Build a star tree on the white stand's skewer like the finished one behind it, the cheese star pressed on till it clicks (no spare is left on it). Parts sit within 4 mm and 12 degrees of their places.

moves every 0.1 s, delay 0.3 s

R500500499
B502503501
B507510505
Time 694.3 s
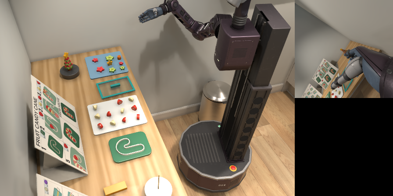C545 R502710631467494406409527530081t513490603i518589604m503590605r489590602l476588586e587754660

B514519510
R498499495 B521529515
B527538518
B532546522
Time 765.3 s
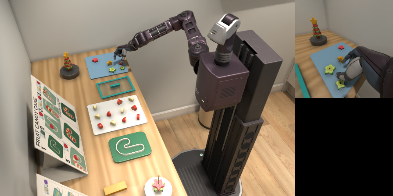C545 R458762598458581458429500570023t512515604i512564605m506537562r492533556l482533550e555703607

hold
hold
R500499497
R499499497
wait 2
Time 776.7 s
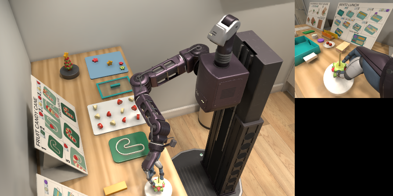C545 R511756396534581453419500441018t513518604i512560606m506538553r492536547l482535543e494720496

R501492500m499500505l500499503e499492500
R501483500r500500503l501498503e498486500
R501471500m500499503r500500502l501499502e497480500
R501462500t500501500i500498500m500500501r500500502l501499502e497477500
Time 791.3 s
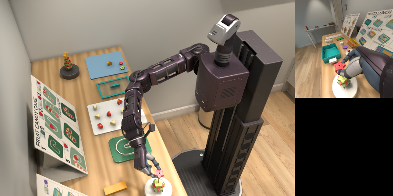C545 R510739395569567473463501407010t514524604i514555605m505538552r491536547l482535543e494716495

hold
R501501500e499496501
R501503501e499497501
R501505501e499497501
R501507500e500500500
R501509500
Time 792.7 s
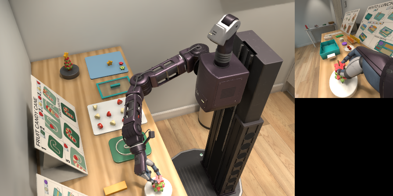C545 R510751395569567473463501407010t514524604i514555605m505538552r491536547l482535543e495721496

hold
Rt500505499i500494499
Rt500499500i500499500
Rt500498500i500502500
Rt500497500i500504500
Ri500503500
R501500500m500500501r500500501l500500501
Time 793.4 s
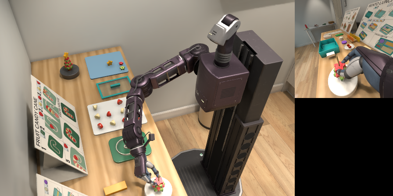C545 R510754395569567473463500407011t514523604i513555606m505538552r491536547l482535543e495723496

Rt500499500i500501500m500499505r500499503
Rr500497504l501498504
R501497500t499496500i499503500m500500505r500499505l500499503
R501492500m500500505
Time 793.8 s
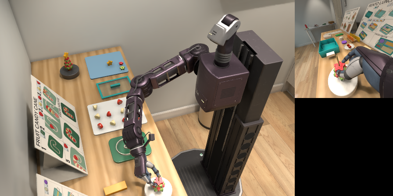C545 R510754395569567473463501407016t513520604i513559605m505538553r491536547l481535543e495723496

R501483500m500500504r500500502l500500501
R501472500i500501500r500500502l500500501
R501464501t500501500i500499500m500500502l500500501e495477502
R500459503r500500502l500500501e494472505
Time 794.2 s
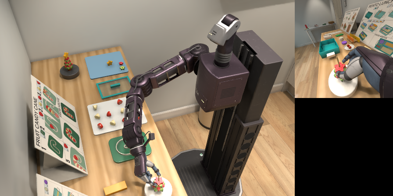C545 R510752395569567473463501407020t513517604i512562606m505537560r491534553l481534547e495722496

R497465511500502500500l501500501
R494476521500505501500l501500501
R489488533500508501500
R485496543500510501500l500500501
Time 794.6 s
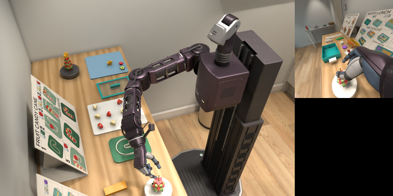C545 R510738396569567473463500407019t513517604i512561606m505537562r491534555l481534548e493714496

R482500551501511501500e487481558
R481502555501512501500
R482501555501513501500l500499501
R481502556501513501500
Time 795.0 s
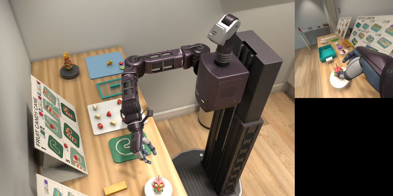C545 R504734410564568465452500412019t513517604i513561606m505537563r491534555l482534549e487707510

R481501555501512502500
R481502555502512502500l501500500e510491558
R482502554502513501500
R482502554502513501500
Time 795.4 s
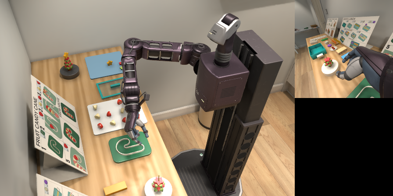C545 R496734432556569454437500422019t513517604i513561606m505537563r491534555l482533550e485699535

R481502555502513501500
R482502555502512501500
R483503554502512501500e528501548
R484503554502513501500
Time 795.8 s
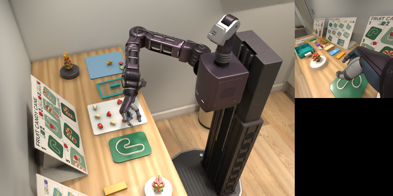C545 R488735455545571446424500435019t513517604i513561606m505537563r492534555l482533550e491698557

R485504554502513501500
R486505555502513501500
R487506556502513501500
R488506556502513501500
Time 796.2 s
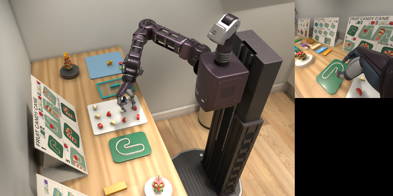C545 R480736477534573440413500450019t513517604i513561606m505537563r492534555l482533550e502699577

R489507555502512500500
R490508555502512500500
R491508555502513500500
R492508556502513501500
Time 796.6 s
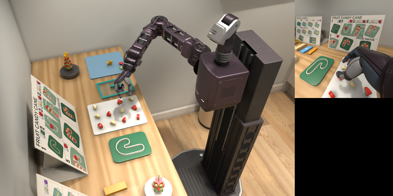C545 R474739500522574437406500467019t513517604i513561606m505537563r492534555l482533550e518703593

R493509556502513500500
R494510556502513500500e538507511
R495510556502513500500e537509509
R496511556502513500500
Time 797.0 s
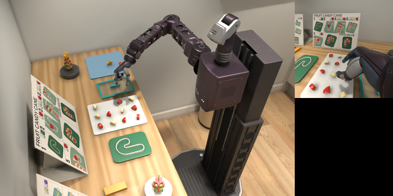C545 R470742523510576435401500484019t513517604i513561606m505537563r492534555l482533550e534706602

R497512556502513500500
R498513556503513500500
R499513555503513500500e525506502
R501513555502512500500e523507501
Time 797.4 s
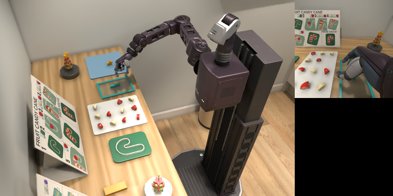C545 R468747546499577436400500502019t513517604i512561606m505537563r492534555l482533550e549709606

R502514554502512500500e519507500
R502514554502512500500
R503515554502513499500
R504515553502513499500
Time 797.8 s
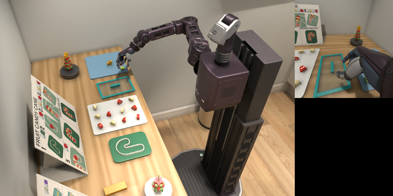C545 R467752570488579439402500519019t513517604i513561606m505537563r492534555l482533550e560711607

R504514549502511499500
R503512541502509500500
R502509530501507500500
R502506519501505500500
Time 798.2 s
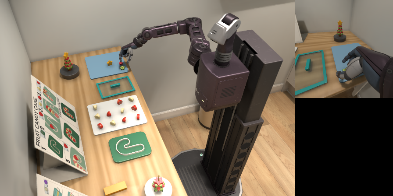C545 R469758592479580444407500536019t513517604i513561606m506537563r492534555l482533550e566712607

R501503510
hold
hold
hold
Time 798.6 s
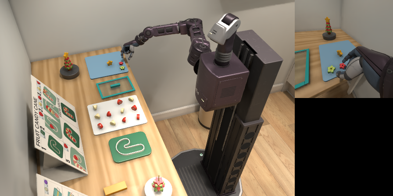C545 R470762604474581447410500544019t513517604i512561606m505537563r492534555l482533550e567714606

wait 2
R499499497
hold
R499499498
hold
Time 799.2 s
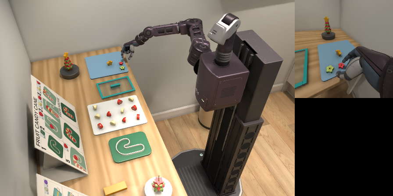C545 R470762604474581447410500544019t513517604i513561606m506537563r492534555l482533550e567714606

hold
R498502495e497503500
R495505490e495503500
R492510484
R490514481500499500500
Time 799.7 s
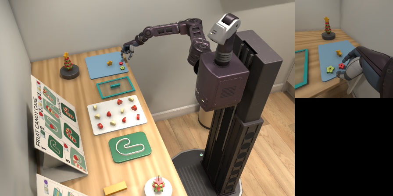C545 R469762604474581447410500544019t513517604i512561606m505537563r492534555l482533550e567714606

R491517482
R493517487t500504500i500497500
R497515492i501495499m500500499
R499511496t500503500i500497500m499500500
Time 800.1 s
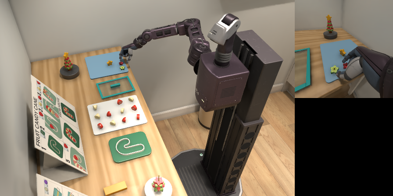C545 R466766599474581447410500544019t513517604i512561606m505537563r492534555l482533550e564714607

Rt500503499i500496499
R500501498t500499500i500501500
Rt500499500i500501500
Rt500502501i500497501m501500500
